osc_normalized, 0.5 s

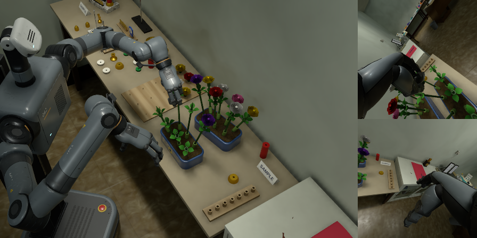R 500 -176 1260, 0 0 -100, 100 0 0, 96, tips 17 -13 122, 29 106 123, 6 107 125, -18 107 121. L 526 221 1096, 24 -1 -97, -54 83 -14, 31, tips 16 -24 123, 26 -71 124, 6 -72 124, -14 -43 56. Base. Camera 758 -931 2333, -12 64 -76, 98 19 1

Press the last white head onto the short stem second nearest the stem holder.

[0.000, 0.000, 0.000, 0.000, 0.000, 0.000, -1.00, 0.000, 0.000, 0.000, 0.000, 0.000, 0.000, 0.000, 0.000, 0.000, 0.000, 0.000, 0.000, 0.086, -0.440, -0.345, -0.002, 0.000, -0.008, 0.65, 0.000, 0.000, 0.000, 0.000, 0.000, 0.000, 0.000, 0.000, 0.000, 0.000, 0.000, 0.000, 0.000, 0.000, 0.000]
